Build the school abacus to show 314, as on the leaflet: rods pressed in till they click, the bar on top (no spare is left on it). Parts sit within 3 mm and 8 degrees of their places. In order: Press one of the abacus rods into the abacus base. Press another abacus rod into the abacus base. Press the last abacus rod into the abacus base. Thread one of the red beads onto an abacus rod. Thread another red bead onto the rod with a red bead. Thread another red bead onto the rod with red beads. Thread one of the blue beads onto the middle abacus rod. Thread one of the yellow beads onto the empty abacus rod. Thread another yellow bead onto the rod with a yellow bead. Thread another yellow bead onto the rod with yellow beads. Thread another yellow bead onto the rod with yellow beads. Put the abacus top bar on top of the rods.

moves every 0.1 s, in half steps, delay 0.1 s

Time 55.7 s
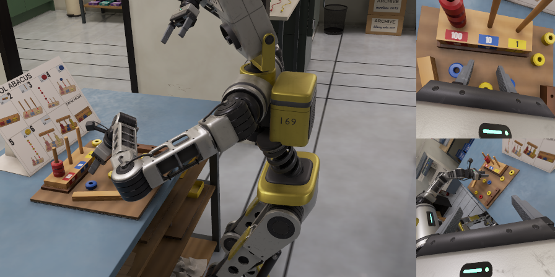C528 R462630681457558431441540570110e544640717 L402706592447581524541500591051e446664508

L497498468
L496496448
L493496438
L495498442
L496498452
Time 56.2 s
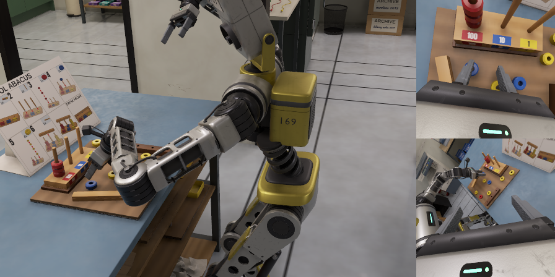C528 R462630681457558431441540570110e544640717 L401705580447581524540500591051e451661497

L497502474
L498506492
L500506500
L500502500
hold
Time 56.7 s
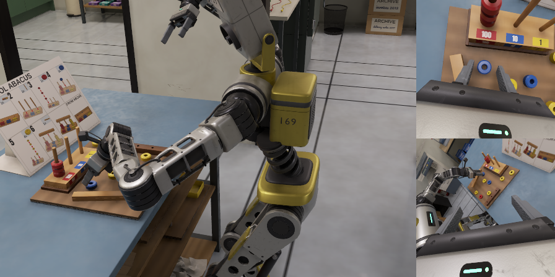C528 R462630681457559431441540570110e544640717 L401706575447581524541500591051e453660494

hold
L496516502
L492530502
L494530502
L496520502
